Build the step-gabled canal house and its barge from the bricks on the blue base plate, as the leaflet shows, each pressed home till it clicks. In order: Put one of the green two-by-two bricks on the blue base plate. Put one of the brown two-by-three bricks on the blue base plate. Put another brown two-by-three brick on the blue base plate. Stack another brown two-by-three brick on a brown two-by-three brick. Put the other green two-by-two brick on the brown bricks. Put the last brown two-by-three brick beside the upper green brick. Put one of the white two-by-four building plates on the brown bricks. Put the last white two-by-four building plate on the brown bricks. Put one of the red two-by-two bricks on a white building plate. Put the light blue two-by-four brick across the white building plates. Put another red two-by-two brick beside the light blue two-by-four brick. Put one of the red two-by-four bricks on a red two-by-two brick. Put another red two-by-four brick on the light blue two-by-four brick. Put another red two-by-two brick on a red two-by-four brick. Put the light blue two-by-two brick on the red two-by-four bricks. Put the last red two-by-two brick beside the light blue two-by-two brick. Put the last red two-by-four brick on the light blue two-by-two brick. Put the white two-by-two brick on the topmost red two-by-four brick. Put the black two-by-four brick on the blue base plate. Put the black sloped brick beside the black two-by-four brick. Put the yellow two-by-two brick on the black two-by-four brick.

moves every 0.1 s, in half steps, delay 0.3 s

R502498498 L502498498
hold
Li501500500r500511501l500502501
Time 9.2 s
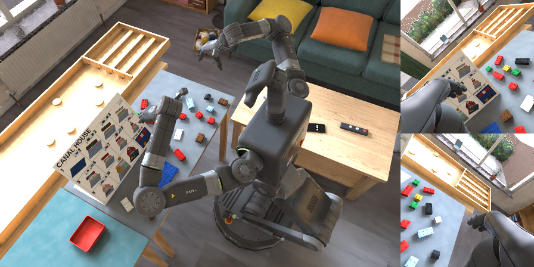C558 R506728487500600500417500556096t515488623i521606624m504606625r487607622l472604602e585707518 L452729404500600500583500444096t515512623i521394624m504394625r487393622l472396602e456711319

Li502500500m501500500r500542494l502524507
Lm502500500r502564467l506554496
Li502500500r503553448l507562468
Lr502525453l504540454
Lr501504475l502513464
hold
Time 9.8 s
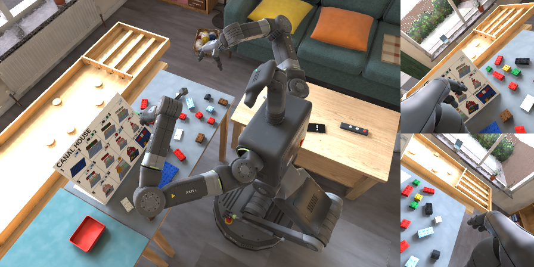C558 R506728487500600500417500556096t515488623i521606624m504606625r487607622l472604602e585707518 L452729404500600500583500444096t515512623i523395624m505394625r488435615l474421609e456711318

Li500502501r500500497l501499494
L488498500t500494501i500509501m500506500
L464500499t500489501i500514501m500512500l500500497
L439510499t500489501i500512500m500512500
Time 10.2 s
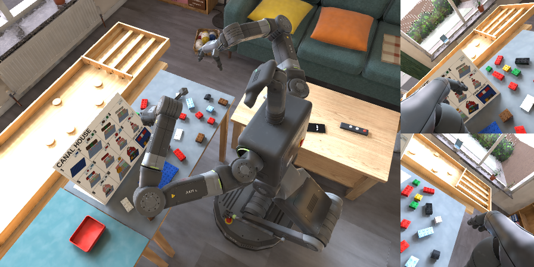C558 R506728487500600500417500556096t515488623i521606624m504606625r487607622l472604602e585707518 L452729403500600500583500444096t515512623i524395624m506394625r490460568l478461564e456711318

L423524499t500488500i500510499m500512500
L434538498t500487500i500511500m500512500
L460546498t500487500i500512500m500512500
L484538500t500487500i500511500m500512500
